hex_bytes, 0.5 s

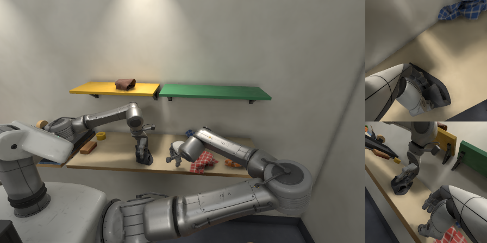R -27 553 743, -9 95 29, -30 -31 90, 38, tips 14 24 134, 25 78 136, 6 78 135, -11 79 131. L -200 586 824, 1 93 -36, 1 -36 -93, 30, tips 15 -28 135, 25 -73 136, 6 -74 135, -12 -70 132. Base. Camera 622, 1 42 91, 100 -2 0

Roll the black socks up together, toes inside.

800800800800800800A2B8008008008008008008008008008008008008017B77C5AB18077EAAAB8048067F38008008008008008007F97CB807800800800
